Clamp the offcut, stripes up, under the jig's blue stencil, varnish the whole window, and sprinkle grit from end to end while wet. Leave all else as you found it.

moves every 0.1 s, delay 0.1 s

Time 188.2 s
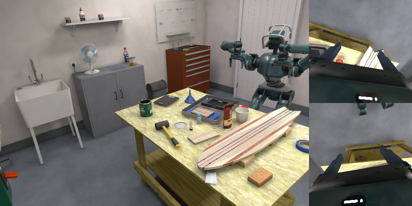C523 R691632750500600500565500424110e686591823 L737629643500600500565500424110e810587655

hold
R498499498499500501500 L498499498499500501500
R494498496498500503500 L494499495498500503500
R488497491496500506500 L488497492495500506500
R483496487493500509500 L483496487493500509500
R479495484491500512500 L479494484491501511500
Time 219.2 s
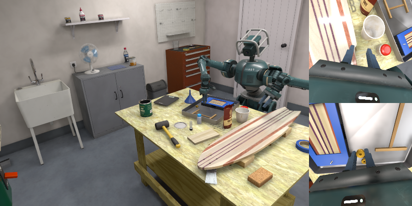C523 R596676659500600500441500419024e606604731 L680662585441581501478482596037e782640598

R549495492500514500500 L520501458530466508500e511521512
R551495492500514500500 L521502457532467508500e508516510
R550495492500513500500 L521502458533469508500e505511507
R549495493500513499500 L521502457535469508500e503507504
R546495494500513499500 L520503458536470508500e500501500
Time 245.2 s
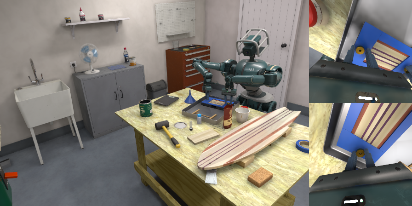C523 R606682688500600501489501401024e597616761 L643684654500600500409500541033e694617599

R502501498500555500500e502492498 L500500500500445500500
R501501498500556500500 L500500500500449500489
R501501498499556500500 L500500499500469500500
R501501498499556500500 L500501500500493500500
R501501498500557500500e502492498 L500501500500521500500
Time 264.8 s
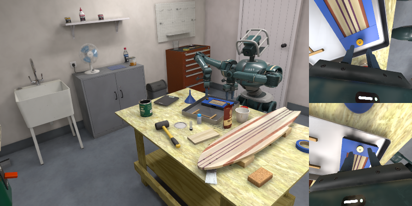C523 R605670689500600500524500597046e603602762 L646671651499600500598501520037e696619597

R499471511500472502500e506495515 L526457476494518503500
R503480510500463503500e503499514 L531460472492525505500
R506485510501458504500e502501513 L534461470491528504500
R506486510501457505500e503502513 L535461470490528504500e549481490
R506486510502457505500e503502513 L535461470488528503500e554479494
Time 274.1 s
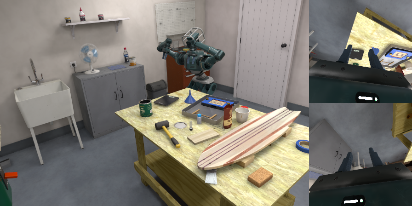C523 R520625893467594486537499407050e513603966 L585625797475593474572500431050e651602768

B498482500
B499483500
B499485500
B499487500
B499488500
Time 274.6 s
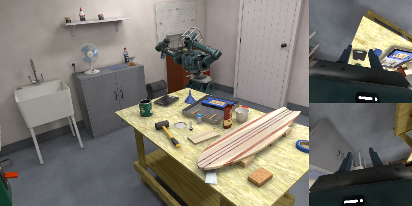C523 R515625901467594486537499407050e509603973 L580625805475593474572500431050e647602774

B499490500
B499491500
B499493500
B499495500
B500496500
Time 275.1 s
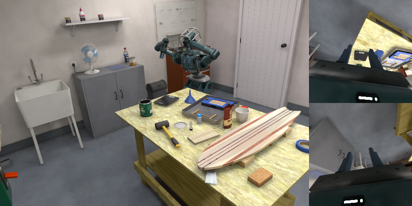C523 R513625906467594486537499407050e507603978 L578625810475593474572500431050e645602779

hold
hold
hold
hold
hold
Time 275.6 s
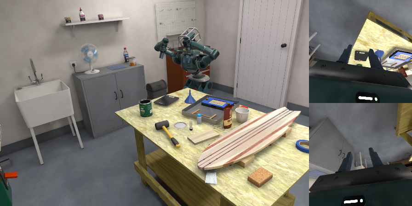C523 R512625906467594486537499407050e506603978 L577625810475593474572500431050e644602780

hold
B501499500
B504498501
B508497503
B512495504
B515494505
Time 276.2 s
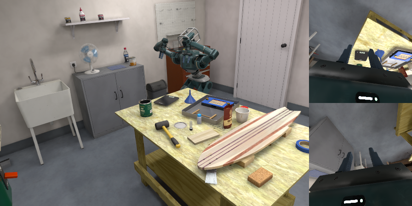C523 R510625905467593486537499407050e504603978 L575625810475593474572500431050e643602780

B518492506
B521491507
B524490508
B527488509
B531487509
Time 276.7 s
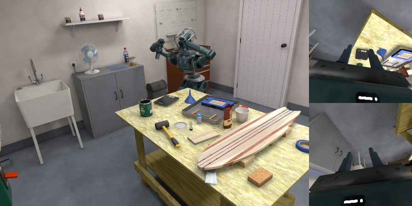C523 R498625900468593485540499408050e491603973 L566625806476593474574500433050e635602778

B534486510
B537485512
B539483513
B541482513
B544481514
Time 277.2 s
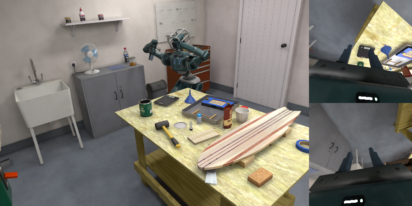C523 R477625890468593484544499410050e468603963 L549625800477593473577500436050e619602775

B547480516
B550479516
B552479516
B554478517
B556477518
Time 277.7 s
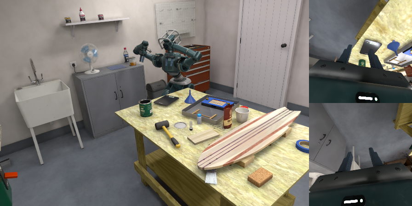C523 R449625876469594482549499413050e436603948 L526625790479593471581500441050e599602769

B558476519
B559475519
B562474520
B563474520
B564474521
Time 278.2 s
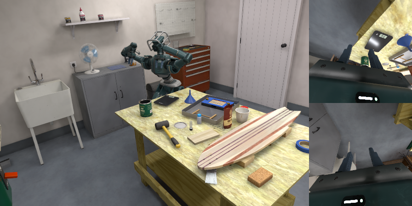C523 R416625856471594480555499417050e399603927 L500625776481593470585500447050e574602761

B564473521
B566472521
B568472522
B568472522
B569472522
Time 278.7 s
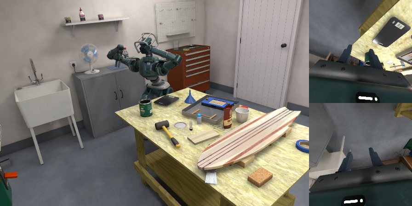C523 R382626831473594478562499422050e359603901 L472625758484593468589500455050e548602749

B570471522
B569471522
B569472522
B570472522
B569472522
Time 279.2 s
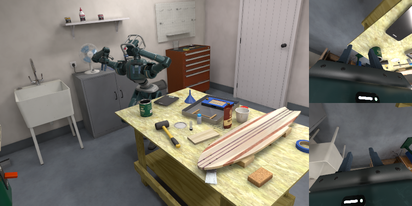C523 R349625802475594475569499427050e320603870 L445625737486593467593500462050e521602735

B568472522
B567472522
B567472522
B566472521
B565473521
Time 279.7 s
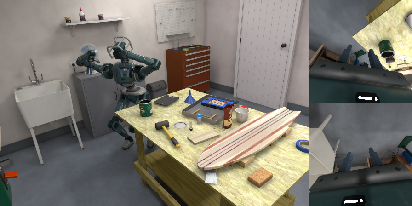C523 R319625771477594473574499433050e284603836 L420625714489593466595500470050e496602719

B564474520
B563474520
B561475520
B558476519
B557476518
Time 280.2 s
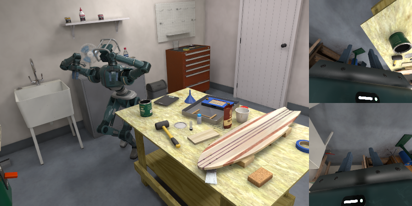C523 R293626740479594472579499439050e254603802 L399625691492593465597500478050e474602701

B555477518
B553478517
B550479516
B548480515
B545481515
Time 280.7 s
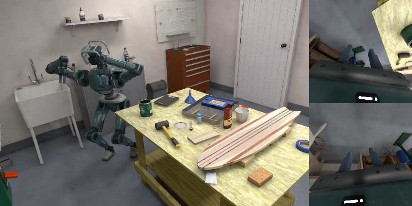C523 R272625710481594470584499445050e226603765 L381625669495593465599500485050e453602682

B543482514
B540483513
B538484512
B535485511
B531487510
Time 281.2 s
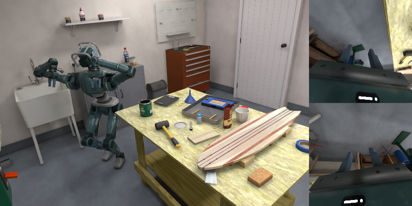C523 R260626690482594469586499449050e212603745 L370625654496593465599500489050e443602672

B528488509
B525489508
B522490507
B519492506
B516494505
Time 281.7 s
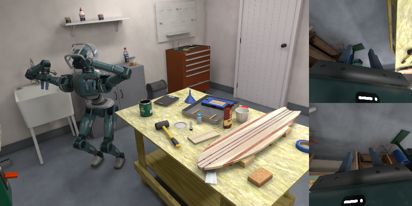C523 R252625675483594469588499452050e202603728 L363625643497593465600500492050e434602663

B513495504
B509496503
B505497502
hold
hold
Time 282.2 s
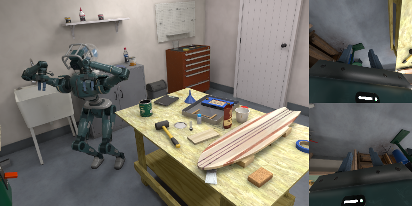C523 R249625670484594469588499453050e198603721 L361625639498593465600500494050e431602659

hold
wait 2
B501500501
B503498505
B506496510
B509493516
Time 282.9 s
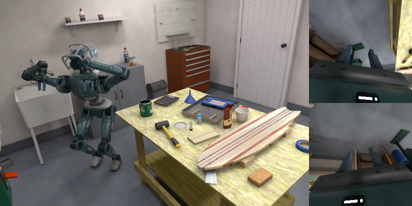C523 R249625669484593468588499453050e197603720 L361625639498593464600500494050e431602659

B513491522
B517489527
B520487532
B523486538
B526484543
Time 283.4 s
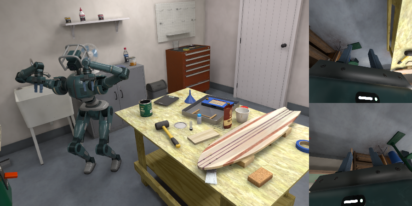C523 R248625657487594467592499461050e192603702 L362625636501593464600500503050e430602663

B529482548
B532480552
B535479556
B537477560
B539476564
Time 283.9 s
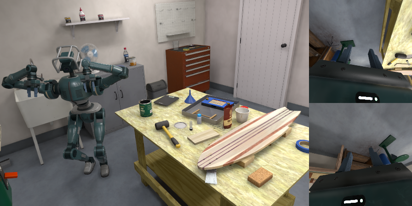C523 R250625629493593465598499480050e187603663 L366625631508593465598500522050e428602670

B542475568
B544474571
B545473573
B547472576
B549472579
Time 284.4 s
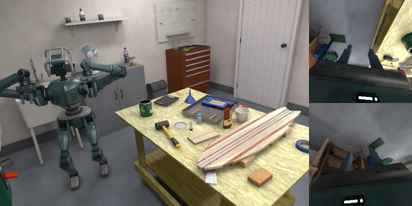C523 R262625592503594465600499506050e191603609 L373625625517593468588500547050e422602679

B550471581
B552470582
B552469584
B552470583
B552470584
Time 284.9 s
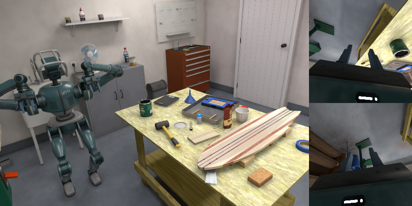C523 R287626555513594467593499537050e215603549 L383625620526593475569500572050e413602687

B553470584
B553470584
B551470583
B551470582
B549471579
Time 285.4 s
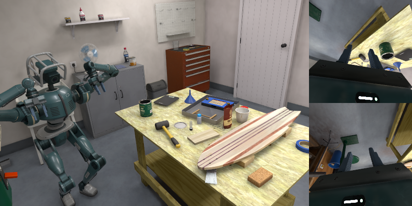C523 R328626524524594474574499567050e267603489 L395625619533593486540500592050e399602692

B549472579
B547473576
B545473572
B542474568
B540476566
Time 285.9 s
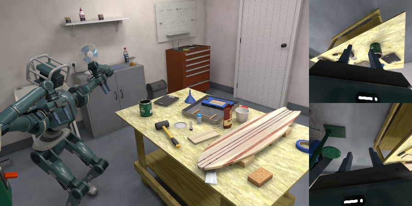C523 R365625512530594481554499584050e310603465 L404626621535593495514500599050e390602693

B538477563
B536478559
B534479555
B531481550
B527483545
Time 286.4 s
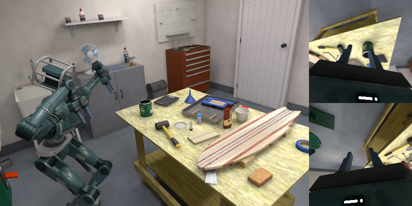C523 R399625509534594489533499595050e357603450 L412625624535593503490500600050e381602691

B524485540
B522486535
B518488530
B515490525
B511493519
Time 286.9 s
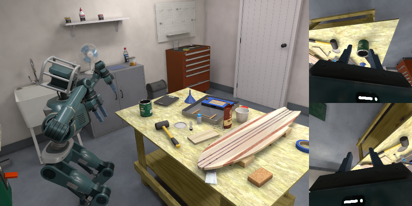C523 R420626512535594494518499598050e387603447 L416626628534593509476500597050e375602689

B508495513
B505497508
hold
hold
hold
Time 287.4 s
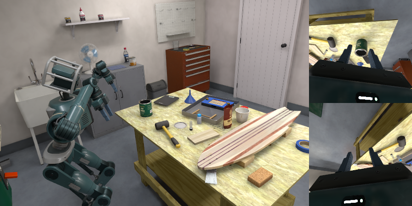C523 R427625513535594496514499599050e397603448 L417626629534593510471500596050e374602688

hold
hold
B501499500
B503497500
B505494500
B507491500
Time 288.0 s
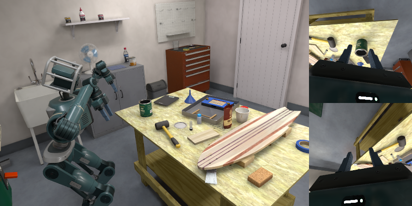C523 R427625513535593496514499599050e397603447 L417625629534593510471500596050e374602688

B510488500
B512485500
B514483500
B517480500
B519478500
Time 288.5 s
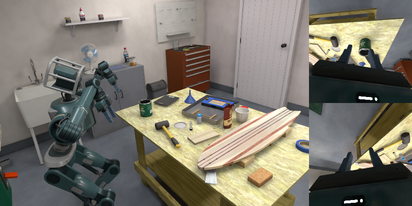C523 R433625506535593496514499599050e403603441 L424625622534593510471500596050e381602681

B521476500
B522473500
B524471500
B525469500
B526468500
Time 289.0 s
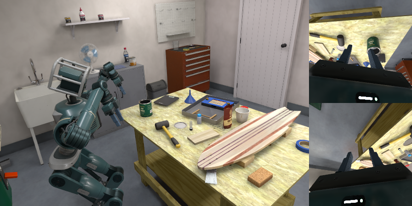C523 R446625494535593496514499599050e416603428 L437625609534593510471500596050e394602668

B528467500
B530465500
B531464500
B531462500
B531462500
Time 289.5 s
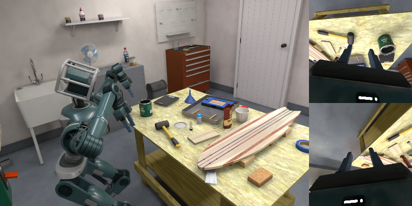C523 R464625476535594496514499599050e434603410 L454625592534593510471500596050e411602651

B532461500
B533462500
B532462500
B532461500
B532461500
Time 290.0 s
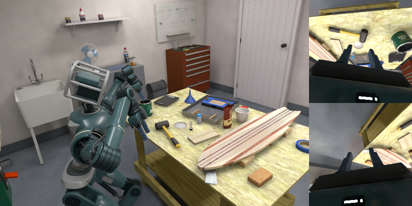C523 R485625455535594496514499599050e457603387 L476626570534593510471500596050e434602627

B532461500
B532462500
B530464500
B529465500
B528467500
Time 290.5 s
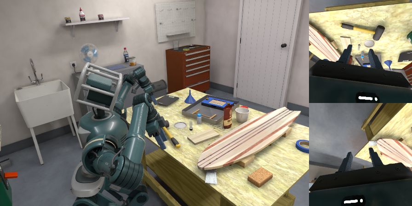C523 R503625437535594496514499599050e473603371 L493625552534593510471500596050e450602612

B527468500
B526469500
B524471500
B523473500
B521475500
